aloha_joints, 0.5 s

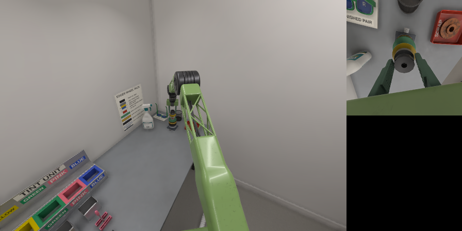R joints -3 56 65 0 59 -166, 1076 61 193, 0 0 -100, -18 -98 0, 52. Torso joints 728. Head -7 33. Camera 28 184 851, 83 -10 -55, -12 -99 0
[-0.059, 0.985, 1.131, 0.003, 1.025, -2.904, 0.50, 0.728, -0.123, 0.584]

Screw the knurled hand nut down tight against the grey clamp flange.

[-0.060, 0.984, 1.132, 0.002, 1.023, -2.561, 0.13, 0.728, -0.123, 0.584]
